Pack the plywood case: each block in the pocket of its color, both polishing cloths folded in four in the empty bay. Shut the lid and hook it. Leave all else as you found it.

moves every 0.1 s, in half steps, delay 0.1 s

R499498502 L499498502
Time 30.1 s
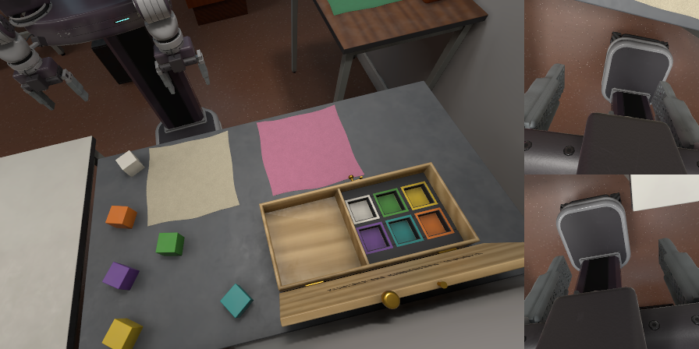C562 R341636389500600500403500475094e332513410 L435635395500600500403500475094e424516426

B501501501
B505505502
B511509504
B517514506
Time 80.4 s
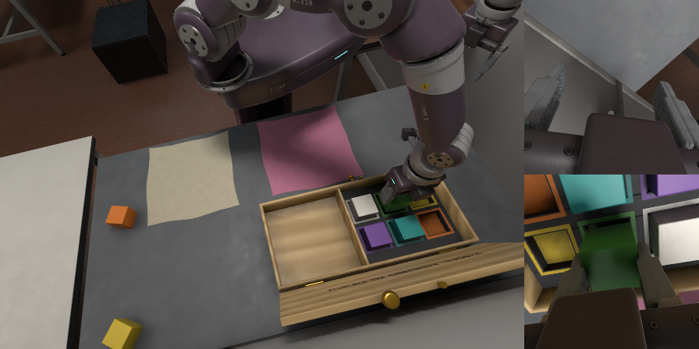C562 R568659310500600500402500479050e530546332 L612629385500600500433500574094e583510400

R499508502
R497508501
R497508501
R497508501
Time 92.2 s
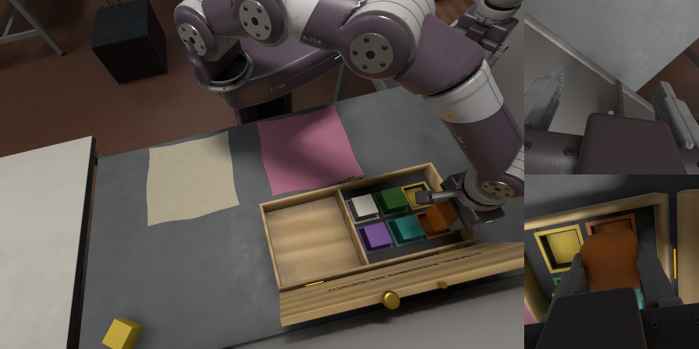C562 R591655296516599504521501402050e534560326 L612629385500600500433500574094e583510400

R497506501
hold
hold
hold
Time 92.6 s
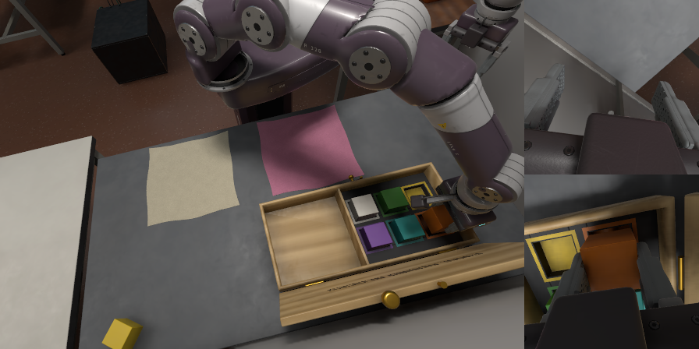C562 R591657296517599504520500402050e534561325 L612629385500600500433500574094e583510400

hold
R496498499
hold
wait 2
R496500502
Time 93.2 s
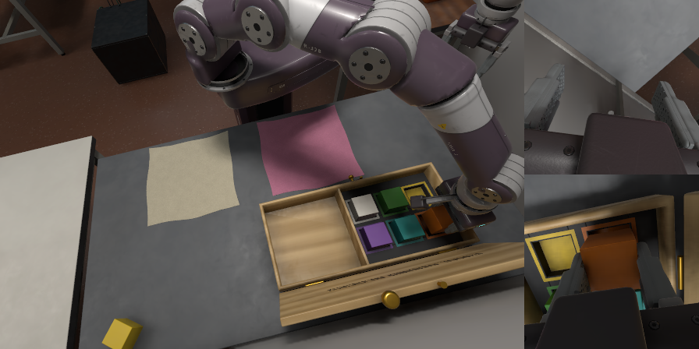C562 R591657296517599504520500402050e534561325 L612629385500600500433500574094e583510400

R496504502498498499500
R496506502
R496508502
R499510502
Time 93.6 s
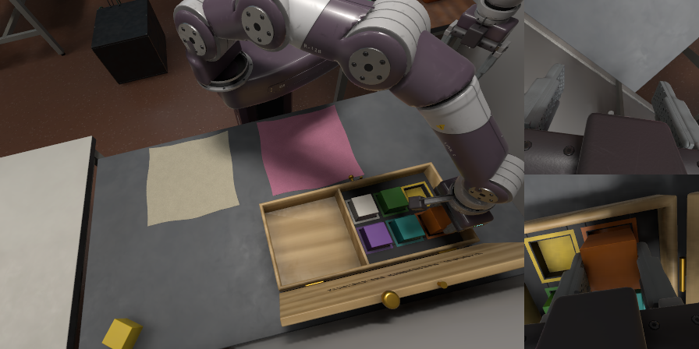C562 R591659296517599503521499402050e534561325 L612629385500600500433500574094e583510400

R499510502
R497508501501500498500
R497508501
R497508501
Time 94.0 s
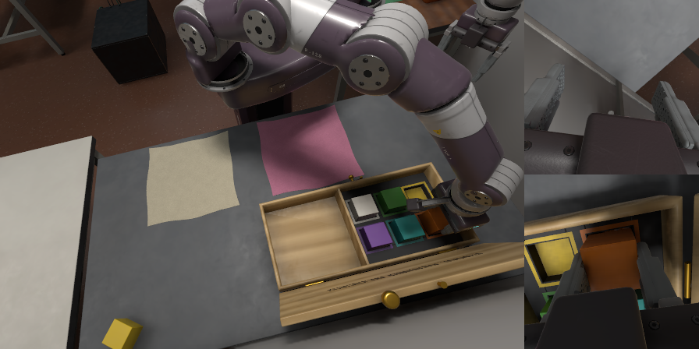C562 R591662296517598504521500402050e534564325 L612629385500600500433500574094e583510400

R497508501
R497508501
R497508501
R497506501
